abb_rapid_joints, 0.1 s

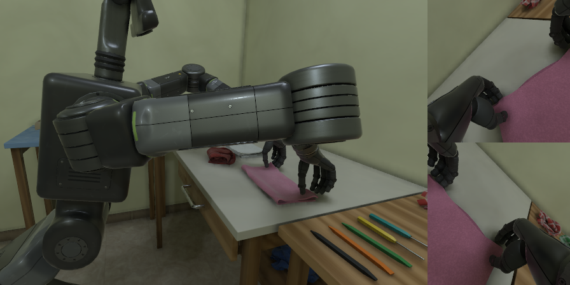R joints 114 29 -112 95 69 -54 63, 599 -80 828, -3 -1 -100, 97 23 -4, 32, tips 15 23 124, 21 70 125, 4 70 125, -12 70 121, -27 72 109. L joints 120 32 -120 99 68 -54 75, 592 129 829, -4 0 -100, -100 5 4, 27, tips 15 -26 124, 20 -70 125, 4 -68 126, -12 -67 122, -28 -69 109. Torso joints 173. Base. Camera 136 -632 1139, 27 93 -26, 96 -27 4
T_ROB_R: MoveAbsJ [113.7,29.0,-111.6,94.7,68.8,-54.1,63.0], vmax, fine, tool0;
T_ROB_R: g_MoveTo 32.3;
T_ROB_R: Set_thumb [15.0,23.0,124.5];
T_ROB_R: Set_index [20.7,70.4,125.4];
T_ROB_R: Set_middle [4.2,70.1,125.4];
T_ROB_R: Set_ring [-12.2,70.2,121.2];
T_ROB_R: Set_little [-27.5,72.5,109.2];
T_ROB_L: MoveAbsJ [120.2,32.4,-120.1,99.2,68.2,-54.4,74.6], vmax, fine, tool0;
T_ROB_L: g_MoveTo 27.5;
T_ROB_L: Set_thumb [14.9,-26.3,124.4];
T_ROB_L: Set_index [20.2,-70.1,125.0];
T_ROB_L: Set_middle [4.0,-67.6,125.5];
T_ROB_L: Set_ring [-12.2,-66.8,121.8];
T_ROB_L: Set_little [-27.7,-68.8,109.0];
Set_torso [173.5];
Set_base [0.0,0.0,0.0];

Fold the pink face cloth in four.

T_ROB_R: MoveAbsJ [113.7,28.8,-111.5,94.2,69.1,-54.1,62.6], vmax, fine, tool0;
T_ROB_R: g_MoveTo 31.0;
T_ROB_R: Set_thumb [14.9,23.2,124.5];
T_ROB_R: Set_index [20.9,69.8,125.3];
T_ROB_R: Set_middle [3.7,70.4,125.5];
T_ROB_R: Set_ring [-12.7,69.4,122.0];
T_ROB_R: Set_little [-27.4,72.7,109.4];
T_ROB_L: MoveAbsJ [120.2,32.4,-119.9,99.0,68.4,-54.4,74.4], vmax, fine, tool0;
T_ROB_L: g_MoveTo 25.4;
T_ROB_L: Set_thumb [14.9,-26.8,124.1];
T_ROB_L: Set_index [20.4,-67.0,125.1];
T_ROB_L: Set_middle [3.9,-67.0,125.6];
T_ROB_L: Set_ring [-12.2,-67.0,121.8];
T_ROB_L: Set_little [-27.7,-68.9,109.0];
